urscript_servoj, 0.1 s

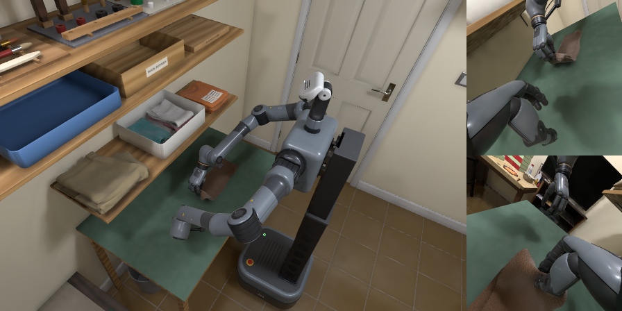R joints 64 15 -86 75 83 -32 -22, 501 180 89, 0 6 -100, 4 100 6, 4, tips 17 26 124, 23 45 123, 6 47 125, -13 48 121. L joints 4 97 -39 106 131 -27 -65, 418 432 119, 0 -1 -100, -70 72 0, 50, tips 17 -13 124, 27 -80 125, 6 -80 125, -16 -80 121. Torso joints 747. Base. Camera -58 998 1365, 29 -64 -71, -88 -47 7
servoj([1.1240, 0.2670, -1.5017, 1.3046, 1.4532, -0.5584, -0.3876]) # right
rq_move(245) # right
set_thumb([0.017, 0.026, 0.124]) # right
set_index([0.023, 0.045, 0.123]) # right
set_middle([0.006, 0.047, 0.125]) # right
set_ring([-0.013, 0.048, 0.121]) # right
servoj([0.0612, 1.7013, -0.6857, 1.8474, 2.2890, -0.4780, -1.1425]) # left
rq_move(122) # left
set_thumb([0.017, -0.013, 0.124]) # left
set_index([0.027, -0.080, 0.125]) # left
set_middle([0.006, -0.080, 0.125]) # left
set_ring([-0.016, -0.080, 0.121]) # left
set_torso([0.747])
set_base([0.000, 0.000, 0.0000])

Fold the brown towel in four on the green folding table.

servoj([1.1242, 0.3094, -1.4924, 1.3544, 1.4581, -0.5626, -0.3952]) # right
rq_move(255) # right
set_thumb([0.021, 0.062, 0.110]) # right
set_index([0.022, 0.029, 0.114]) # right
set_middle([0.006, 0.037, 0.119]) # right
servoj([0.0619, 1.7019, -0.6867, 1.8492, 2.2869, -0.4764, -1.1400]) # left
rq_move(121) # left
set_base([0.000, 0.000, 0.0001])
